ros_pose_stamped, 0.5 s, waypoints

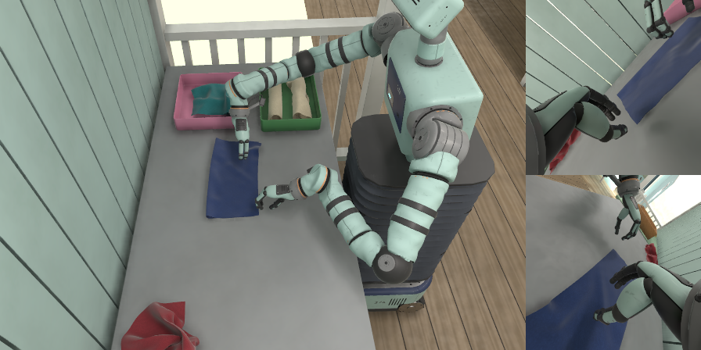R 546 -35 71, 8 0 -100, -5 100 -1, 52, tips 13 7 105, 18 72 105, 3 71 105. L 474 187 59, 34 0 -94, -94 4 -34, 18, tips 13 -24 104, 18 -55 105, 3 -55 105. Base. Camera 483 920 1067, 0 -65 -76, -100 2 -2
right_pose: {position: {x: 0.5460, y: -0.0352, z: 0.0712}, orientation: {x: -0.024, y: 0.999, z: -0.003, w: 0.041}}
right_gripper: {position: 0.0516}
right_thumb: {thumb_x: 0.0129, thumb_y: 0.0073, thumb_z: 0.1047}
right_index: {index_x: 0.0180, index_y: 0.0717, index_z: 0.1051}
right_middle: {middle_x: 0.0034, middle_y: 0.0714, middle_z: 0.1051}
left_pose: {position: {x: 0.4737, y: 0.1866, z: 0.0586}, orientation: {x: -0.682, y: 0.710, z: -0.121, w: 0.126}}
left_gripper: {position: 0.0183}
left_thumb: {thumb_x: 0.0131, thumb_y: -0.0238, thumb_z: 0.1043}
left_index: {index_x: 0.0178, index_y: -0.0547, index_z: 0.1054}
left_middle: {middle_x: 0.0031, middle_y: -0.0548, middle_z: 0.1049}
base: {forward: 0.0000, left: 0.0000, turn_left: 0.000}

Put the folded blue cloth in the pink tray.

right_pose: {position: {x: 0.5722, y: 0.0135, z: 0.0531}, orientation: {x: 0.010, y: 1.000, z: 0.003, w: 0.007}}
right_gripper: {position: 0.0519}
right_thumb: {thumb_x: 0.0130, thumb_y: 0.0071, thumb_z: 0.1047}
right_index: {index_x: 0.0179, index_y: 0.0721, index_z: 0.1050}
right_middle: {middle_x: 0.0035, middle_y: 0.0715, middle_z: 0.1051}
left_pose: {position: {x: 0.4673, y: 0.1906, z: 0.0656}, orientation: {x: -0.672, y: 0.722, z: -0.112, w: 0.117}}
left_gripper: {position: 0.0182}
left_thumb: {thumb_x: 0.0131, thumb_y: -0.0240, thumb_z: 0.1044}
left_index: {index_x: 0.0179, index_y: -0.0545, index_z: 0.1054}
left_middle: {middle_x: 0.0031, middle_y: -0.0551, middle_z: 0.1054}
base: {forward: 0.0001, left: -0.0001, turn_left: 0.000}
